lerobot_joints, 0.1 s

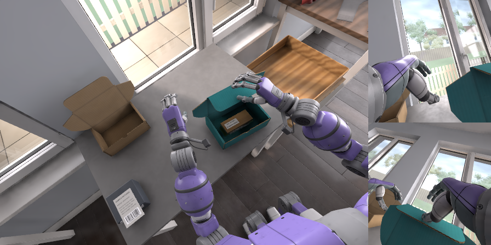R joints 37 16 -23 127 22 -23 6, 523 5 237, 71 57 -41, 39 17 91, 43, tips 15 18 124, 21 76 126, 4 76 125, -13 77 121. L joints 39 24 0 115 33 -34 16, 608 201 195, 71 -40 -58, -67 -12 -73, 65, tips 15 -7 125, 21 -87 125, 4 -87 125, -13 -87 121. Torso joints 388. Base. Camera 229 276 795, 45 -8 -89, -44 -89 -14
{"right_j1.pos": 37.4, "right_j2.pos": 16.1, "right_j3.pos": -22.6, "right_j4.pos": 126.8, "right_j5.pos": 21.8, "right_j6.pos": -23.3, "right_j7.pos": 6.4, "right_grip.pos": 45, "right_thumb_x.pos": 14.8, "right_thumb_y.pos": 17.9, "right_thumb_z.pos": 124.5, "right_index_x.pos": 21.3, "right_index_y.pos": 76.2, "right_index_z.pos": 125.5, "right_middle_x.pos": 4.0, "right_middle_y.pos": 76.4, "right_middle_z.pos": 125.3, "right_ring_x.pos": -12.6, "right_ring_y.pos": 77.0, "right_ring_z.pos": 121.5, "left_j1.pos": 39.0, "left_j2.pos": 23.6, "left_j3.pos": 0.5, "left_j4.pos": 115.4, "left_j5.pos": 33.5, "left_j6.pos": -34.1, "left_j7.pos": 16.0, "left_grip.pos": 67, "left_thumb_x.pos": 15.2, "left_thumb_y.pos": -7.0, "left_thumb_z.pos": 124.5, "left_index_x.pos": 21.2, "left_index_y.pos": -86.9, "left_index_z.pos": 125.4, "left_middle_x.pos": 3.8, "left_middle_y.pos": -86.7, "left_middle_z.pos": 125.5, "left_ring_x.pos": -12.8, "left_ring_y.pos": -87.3, "left_ring_z.pos": 121.3, "t1.pos": 387.8, "forward.pos": 0.0, "left.pos": 0.0, "turn_left.pos": 0.0}

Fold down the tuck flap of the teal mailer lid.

{"right_j1.pos": 38.7, "right_j2.pos": 14.2, "right_j3.pos": -21.4, "right_j4.pos": 127.5, "right_j5.pos": 21.5, "right_j6.pos": -31.1, "right_j7.pos": 8.3, "right_grip.pos": 49, "right_thumb_x.pos": 13.2, "right_thumb_y.pos": 14.3, "right_thumb_z.pos": 124.2, "right_index_x.pos": 21.3, "right_index_y.pos": 76.2, "right_index_z.pos": 125.2, "right_middle_x.pos": 3.9, "right_middle_y.pos": 77.2, "right_middle_z.pos": 125.1, "right_ring_x.pos": -12.6, "right_ring_y.pos": 76.8, "right_ring_z.pos": 121.4, "left_j1.pos": 39.1, "left_j2.pos": 23.6, "left_j3.pos": 0.4, "left_j4.pos": 115.3, "left_j5.pos": 33.4, "left_j6.pos": -34.1, "left_j7.pos": 16.0, "left_grip.pos": 68, "left_thumb_x.pos": 15.3, "left_thumb_y.pos": -7.2, "left_thumb_z.pos": 124.5, "left_index_x.pos": 21.2, "left_index_y.pos": -87.1, "left_index_z.pos": 125.4, "left_middle_x.pos": 3.8, "left_middle_y.pos": -86.4, "left_middle_z.pos": 125.5, "left_ring_x.pos": -12.8, "left_ring_y.pos": -87.1, "left_ring_z.pos": 121.3, "t1.pos": 387.7, "forward.pos": 0.0, "left.pos": 0.0, "turn_left.pos": 0.0}
